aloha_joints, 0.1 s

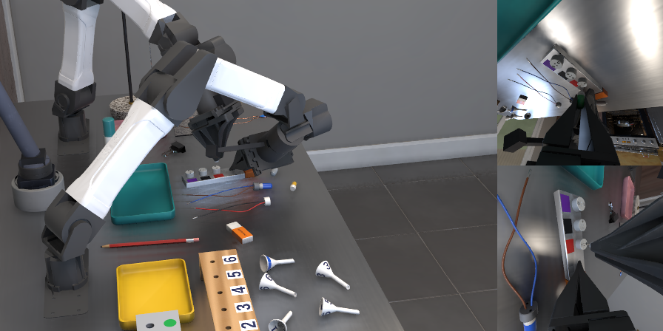R joints 27 49 71 53 41 10, 391 18 21, -27 71 -65, -22 61 76, 0. L joints 43 14 107 29 91 1, 358 21 53, 37 -33 -87, 67 74 1, 10. Camera 183 -1492 779, 14 89 -44, 99 -17 -2
[0.759, 0.242, 1.867, 0.513, 1.589, 0.013, 0.14, 0.471, 0.859, 1.245, 0.920, 0.717, 0.174, 0.00]

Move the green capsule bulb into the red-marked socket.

[0.759, 0.260, 1.867, 0.513, 1.590, 0.013, 0.08, 0.471, 0.859, 1.245, 0.920, 0.717, 0.174, 0.00]
